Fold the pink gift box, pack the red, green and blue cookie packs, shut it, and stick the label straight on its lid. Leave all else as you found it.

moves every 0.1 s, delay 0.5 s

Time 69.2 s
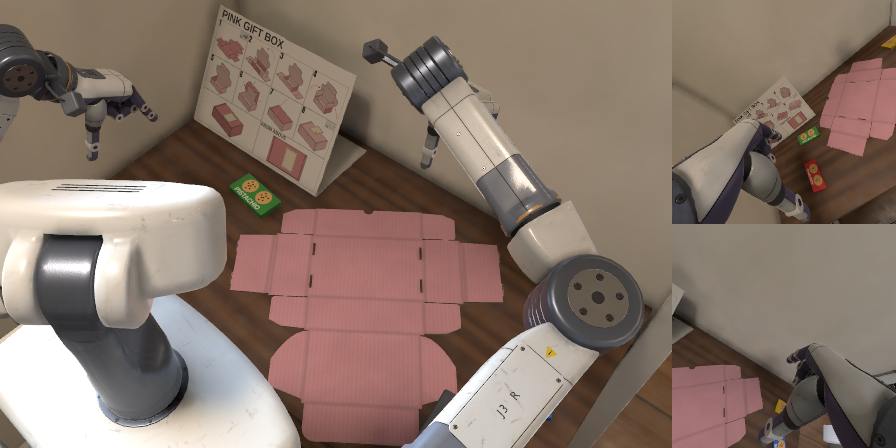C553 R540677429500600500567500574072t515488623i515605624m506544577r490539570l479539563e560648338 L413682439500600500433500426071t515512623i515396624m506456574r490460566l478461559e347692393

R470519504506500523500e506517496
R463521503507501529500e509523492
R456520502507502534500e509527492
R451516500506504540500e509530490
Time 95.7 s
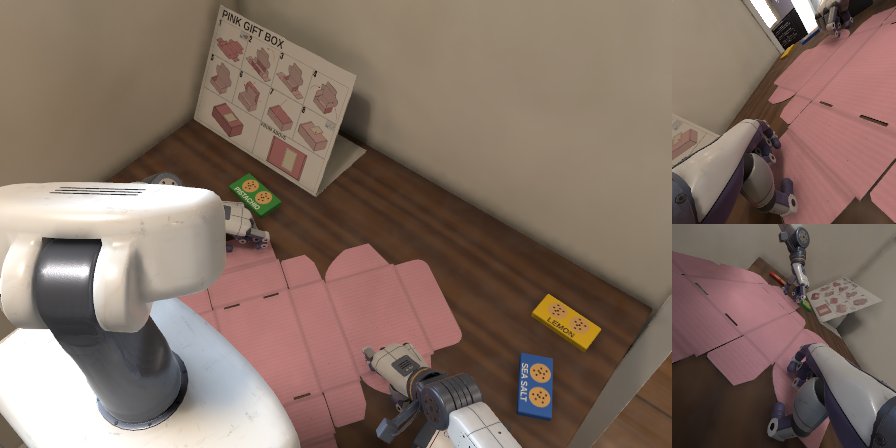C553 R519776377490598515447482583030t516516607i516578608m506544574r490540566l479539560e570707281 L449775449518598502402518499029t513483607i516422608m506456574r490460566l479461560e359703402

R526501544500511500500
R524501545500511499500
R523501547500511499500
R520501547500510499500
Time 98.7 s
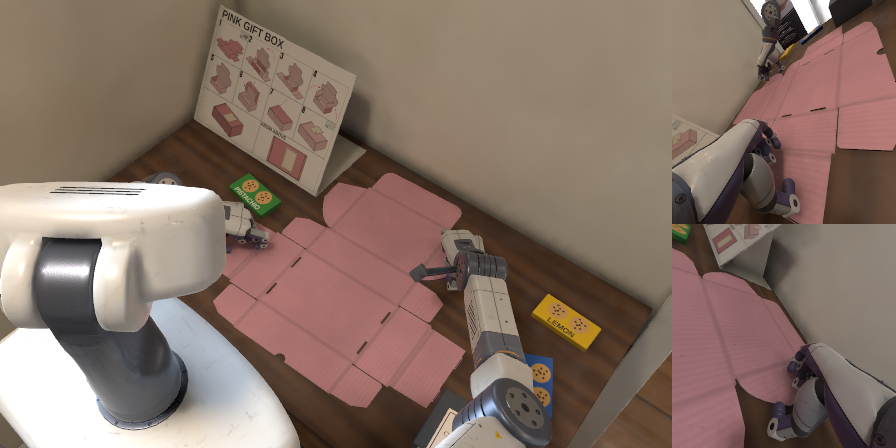C553 R552776439499598517495483598030t516516607i516578608m506544574r490540566l479539560e550706330 L449775449518598502402518499030t515484607i516422608m506456574r490460566l479461560e359702402

R485504458500486501500 L545498467501507504500
R486519465500486500500e508508475 L545498467501507504500
R489530476500487500500e499511487 L545498467500507504500
R493526488500491500500 L544504468500506504500
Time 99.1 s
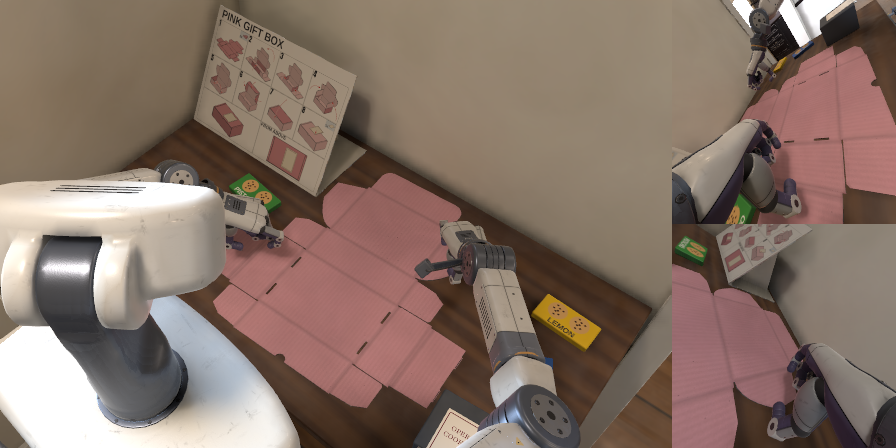C553 R550765435498598517485483597030t516516607i516578608m506544574r490540566l479539560e558703325 L459763441513599500401513508031t517485607i516422608m506456574r490460566l479461560e360698408

L541513470500506504500
L530529478501506504500
R500500499 L517540487501506503500
L506537495501504502500
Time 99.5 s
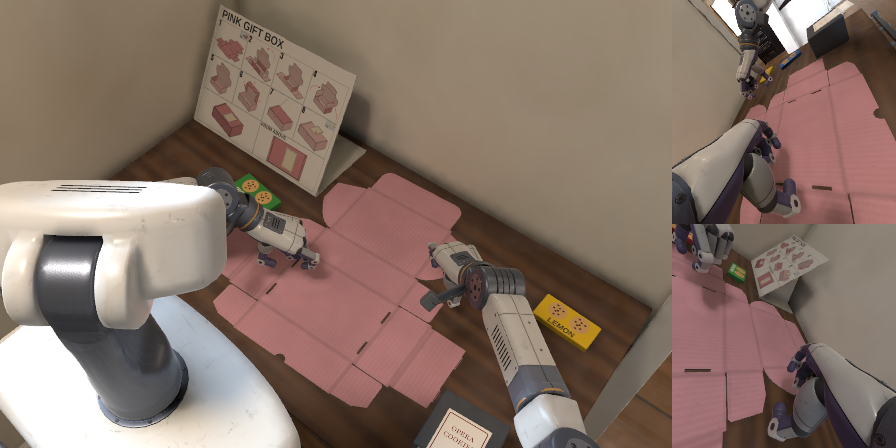C553 R545765420495598517468482593030t516516607i516578608m506544574r490540566l479539560e565704311 L476762428508600500402507517031t516485607i516422608m506456574r490460566l479461560e372707411

L501525499500502501500
L500516500
L499515500t500499500i500499500
L499516500
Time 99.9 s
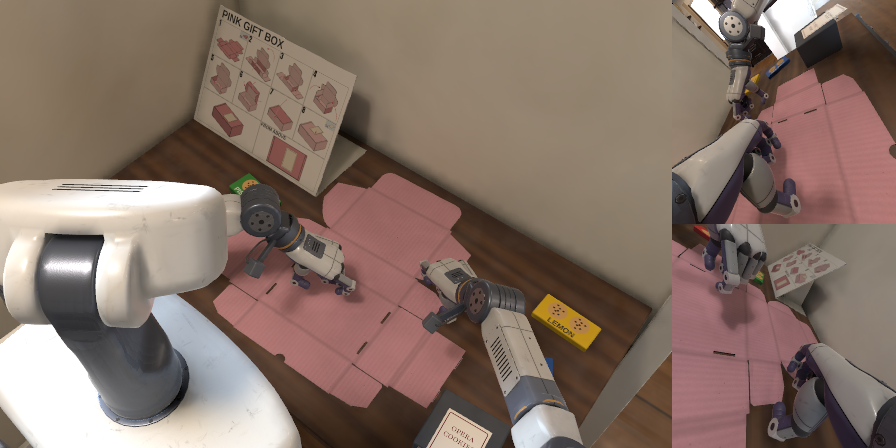C553 R543772417493598517461482590030t516516607i516578608m506544574r490540566l479539560e564707310 L490765418503600499403503524031t516485607i516422608m506456574r490460566l479461560e388718411

Lt499500500
hold
hold
Li499500501
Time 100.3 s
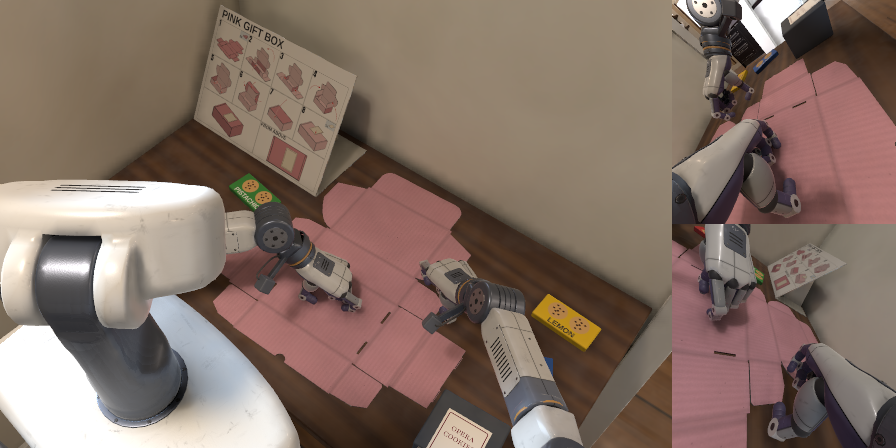C553 R543771417493598517461482590030t516516607i516578608m506544574r490540566l479539560e564707310 L493776416500600500404500529031t516485607i516422608m506456574r490460566l479461560e391721409

hold
hold
R503502503499500501500
hold
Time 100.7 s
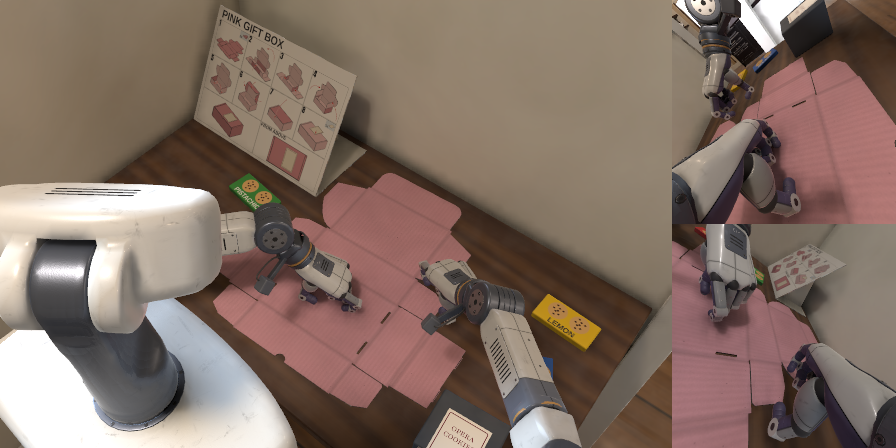C553 R543771417494598517461482590030t516516607i516578608m506544574r490540566l479539560e564707310 L493776416500600501404499529030t516484607i516421607m506456574r490460566l479461560e392721409

R503502503
hold
Li499500502
hold
R501506502
R501514502
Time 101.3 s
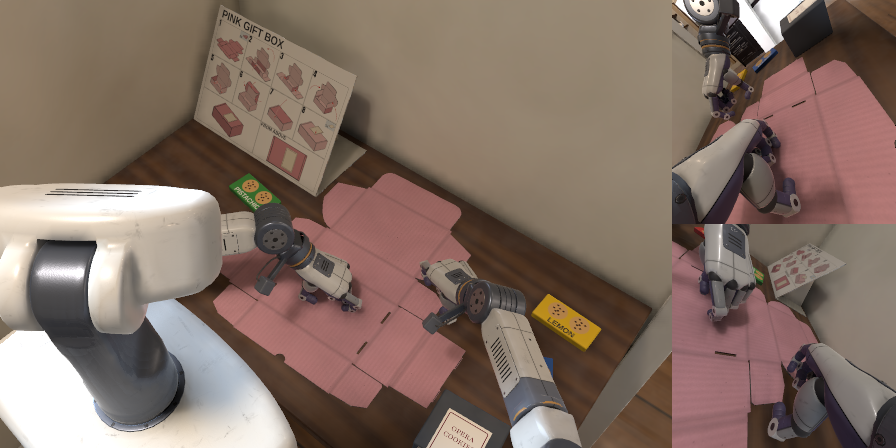C553 R543771417493598516461482591030t516516607i516578608m506544574r490540566l479539560e563707311 L493776416500600501404499529030t516484607i516422607m506456574r490460566l479461560e392721409

R500519503
R500516504
R499509505
R497505506 Lt498500501
R494505506 Li499499502
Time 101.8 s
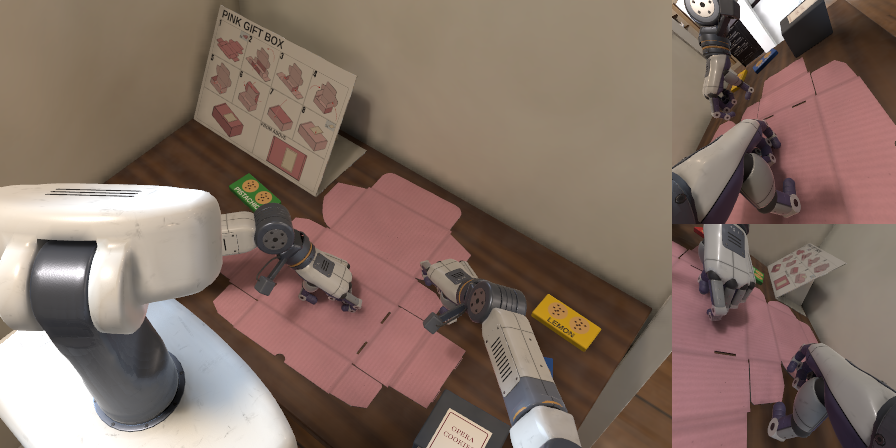C553 R543772417493598516461482590030t516516607i516578608m506544574r490540566l479539560e563707311 L493776416500600501404499529031t516485607i516422607m506456574r490460566l479461560e392721409

R494505506
R494504506
R495502506t503501500
R496500506
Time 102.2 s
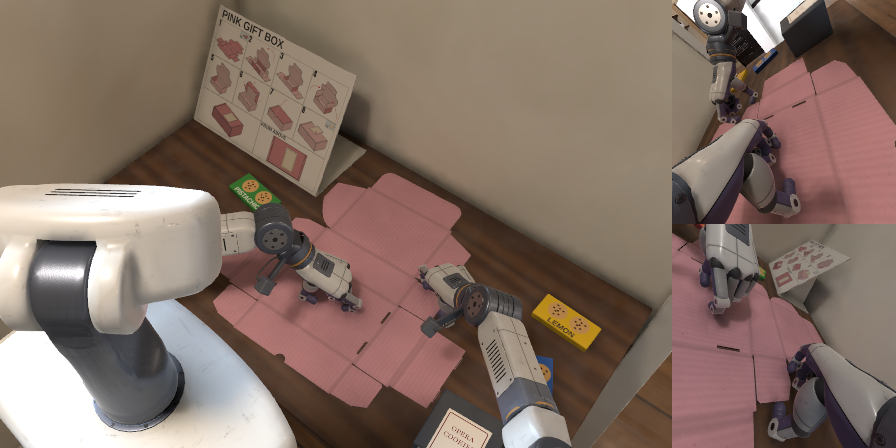C553 R543776418493598516461482591030t515516607i516578608m506544574r490540566l479539560e561709312 L493776416500600501404500529031t516485607i516422607m506456574r490460566l479461560e392721409

R496497505t504502499 Li499498502
R496494505t504503499
R495490506t505504498
R493487508
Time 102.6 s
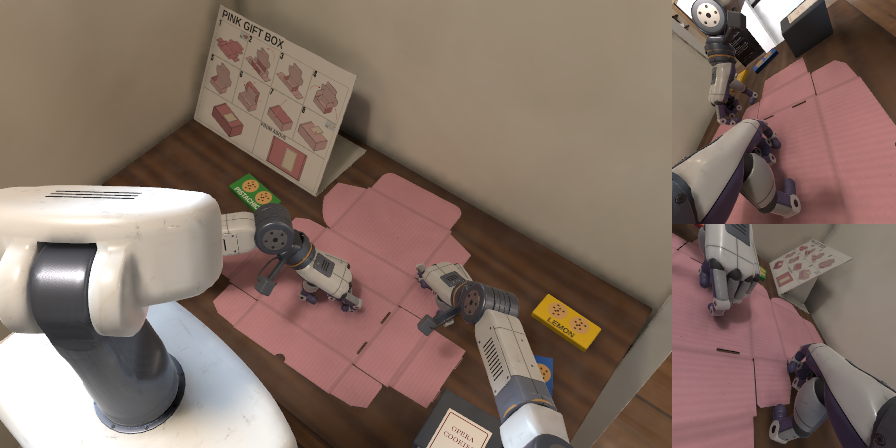C553 R542776418494599516461483591032t514514607i516578608m506544574r490540566l479539560e560709313 L493776416500600501404499528031t516485607i516422607m506456574r490460566l479461560e392721409

R490483510
R486482512t506505498 Lt498499500
R482482514t506505498 Li499497501
R479485516t506504498e499491512
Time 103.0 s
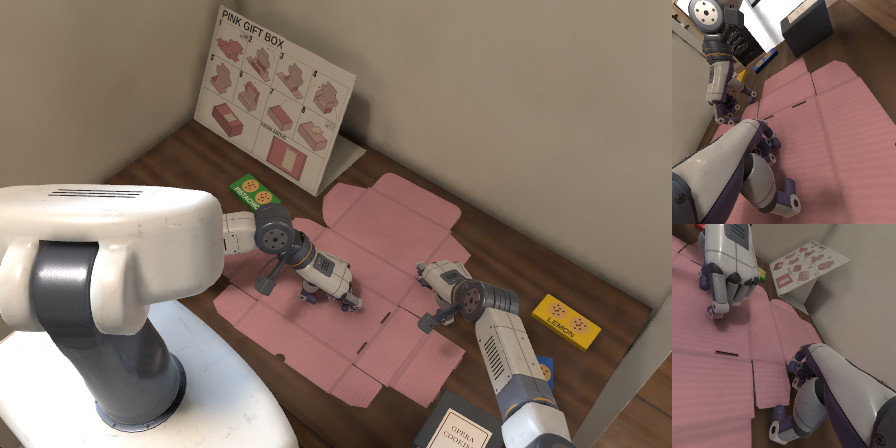C553 R542774418493599516461483590033t514513608i516578608m506544574r490540566l479539560e561708313 L493776416500600501404499528031t516485607i516422607m506456574r490460566l479461560e391721409

R476490518t506504498 Li499496502
R474497520
R475505519t504500500
R477511518t503496501
